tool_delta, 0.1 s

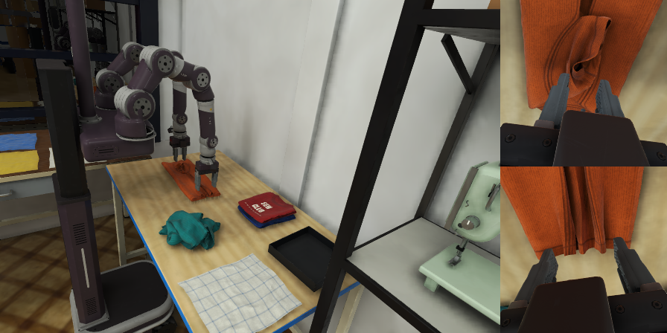R -133 655 1188, -1 100 -1, 83 1 56, 72. L -307 639 1434, 1 100 0, -82 1 -57, 36. Base. Camera 711, 5 41 91, 99 -11 0

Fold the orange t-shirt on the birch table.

R499499506500500500500 L501494507500500500500 B500500500
